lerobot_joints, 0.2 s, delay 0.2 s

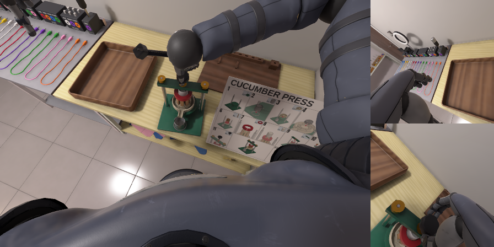R joints 97 29 -104 124 55 -92 114, 467 -80 237, 0 1 -100, 96 -28 0, 39, tips 16 19 124, 24 73 125, 6 73 125, -10 43 56, -22 41 51. L joints 96 54 -68 108 67 -99 62, 551 269 430, 1 0 -100, -97 -26 -1, 96, tips 15 12 123, 21 -106 124, 4 -106 125, -13 -107 122, -28 -104 102. Torso joints 766. Base. Head -12 66. Camera 108 -12 653, 40 -8 -91, -21 -98 0
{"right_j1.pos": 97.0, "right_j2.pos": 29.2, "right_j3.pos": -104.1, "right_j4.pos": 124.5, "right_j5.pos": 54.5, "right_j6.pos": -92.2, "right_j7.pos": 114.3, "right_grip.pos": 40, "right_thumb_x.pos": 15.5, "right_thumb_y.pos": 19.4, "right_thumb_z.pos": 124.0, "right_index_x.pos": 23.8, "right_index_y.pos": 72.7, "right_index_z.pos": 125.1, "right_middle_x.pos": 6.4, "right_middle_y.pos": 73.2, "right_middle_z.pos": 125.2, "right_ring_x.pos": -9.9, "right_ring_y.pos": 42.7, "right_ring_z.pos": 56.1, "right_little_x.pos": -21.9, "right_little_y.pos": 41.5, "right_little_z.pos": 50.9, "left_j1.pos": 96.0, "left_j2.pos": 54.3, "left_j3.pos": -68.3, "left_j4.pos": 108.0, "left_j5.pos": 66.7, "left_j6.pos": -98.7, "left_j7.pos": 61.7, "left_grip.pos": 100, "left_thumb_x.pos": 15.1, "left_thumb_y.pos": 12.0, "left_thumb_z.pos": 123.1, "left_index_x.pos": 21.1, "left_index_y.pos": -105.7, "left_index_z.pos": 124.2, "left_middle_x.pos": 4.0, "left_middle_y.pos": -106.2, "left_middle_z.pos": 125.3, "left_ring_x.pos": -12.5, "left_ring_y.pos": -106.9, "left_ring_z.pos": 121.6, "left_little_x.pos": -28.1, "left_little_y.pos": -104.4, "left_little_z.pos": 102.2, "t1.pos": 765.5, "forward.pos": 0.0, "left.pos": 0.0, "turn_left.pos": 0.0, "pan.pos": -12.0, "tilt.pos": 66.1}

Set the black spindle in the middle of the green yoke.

{"right_j1.pos": 102.3, "right_j2.pos": 16.9, "right_j3.pos": -109.0, "right_j4.pos": 112.7, "right_j5.pos": 74.6, "right_j6.pos": -102.2, "right_j7.pos": 146.3, "right_grip.pos": 25, "right_thumb_x.pos": 17.4, "right_thumb_y.pos": 40.1, "right_thumb_z.pos": 119.2, "right_index_x.pos": 22.2, "right_index_y.pos": 61.0, "right_index_z.pos": 122.5, "right_middle_x.pos": 6.2, "right_middle_y.pos": 62.8, "right_middle_z.pos": 122.3, "right_ring_x.pos": -10.0, "right_ring_y.pos": 43.0, "right_ring_z.pos": 56.1, "right_little_x.pos": -21.2, "right_little_y.pos": 40.6, "right_little_z.pos": 51.6, "left_j1.pos": 96.2, "left_j2.pos": 54.0, "left_j3.pos": -68.3, "left_j4.pos": 107.7, "left_j5.pos": 66.8, "left_j6.pos": -98.9, "left_j7.pos": 61.7, "left_grip.pos": 100, "left_thumb_x.pos": 15.1, "left_thumb_y.pos": 12.0, "left_thumb_z.pos": 123.1, "left_index_x.pos": 21.1, "left_index_y.pos": -105.7, "left_index_z.pos": 124.2, "left_middle_x.pos": 4.0, "left_middle_y.pos": -106.2, "left_middle_z.pos": 125.3, "left_ring_x.pos": -12.5, "left_ring_y.pos": -106.9, "left_ring_z.pos": 121.5, "left_little_x.pos": -28.1, "left_little_y.pos": -104.4, "left_little_z.pos": 102.2, "t1.pos": 764.3, "forward.pos": 0.0, "left.pos": 0.0, "turn_left.pos": 0.0, "pan.pos": -12.1, "tilt.pos": 66.0}
